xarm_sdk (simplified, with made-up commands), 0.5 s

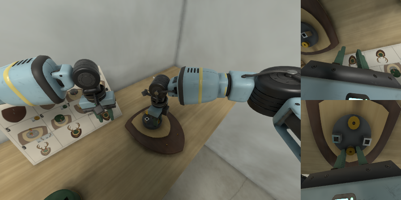R 507 -37 927, 0 0 -100, 87 -49 0, 32. L 463 187 1003, 0 0 -100, -24 97 -1, 34. Base. Head 0 42. Camera 174 0 1367, 74 0 -67, 0 -100 0
right.set_servo_cartesian([507.5, -36.5, 927.4, -179.9, 0.1, 60.4])
right.set_gripper_position(245)
left.set_servo_cartesian([463.5, 186.8, 1003.1, -179.7, 0.2, -166.3])
left.set_gripper_position(259)
base.move(0.0, 0.0, 0.0)
head.move(-0.1, 42.0)

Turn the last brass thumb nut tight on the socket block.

right.set_servo_cartesian([510.1, -35.7, 927.4, -179.7, 0.2, 125.4])
left.set_servo_cartesian([463.5, 186.7, 1003.0, -179.7, 0.2, -166.3])
base.move(-0.1, 0.0, 0.0)
